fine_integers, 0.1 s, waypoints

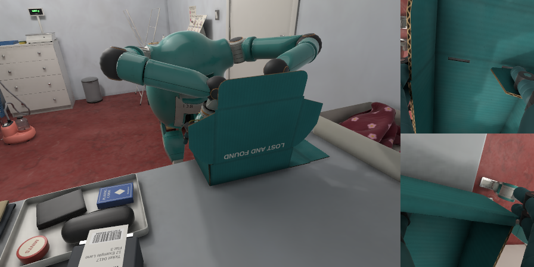R 491 -118 817, -23 -19 -95, -92 -28 28, 126, tips 0 -77 142, 12 65 147, -12 66 146. L 527 132 830, 0 1 -100, 100 6 0, 116, tips 0 66 146, 12 -65 148, -12 -68 147. Base. Camera 1148 -337 1238, -84 29 -46, 34 94 -4
49142,-11812,81717,23010,-16735,-1160,12556,0,-7699,14245,1151,6530,14685,-1151,6605,14649,52656,13248,82960,-21470,-22843,-78,11566,0,6626,14630,1152,-6479,14786,-1151,-6821,14671,0,0,0

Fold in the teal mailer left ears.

49017,-12071,80342,22577,-16326,-1698,12315,0,-7384,14422,1152,6524,14713,-1152,6595,14657,53293,7835,82822,-21551,-22775,-83,12610,0,7796,14220,1152,-6786,14685,-1151,-7367,14428,-44,4,-1
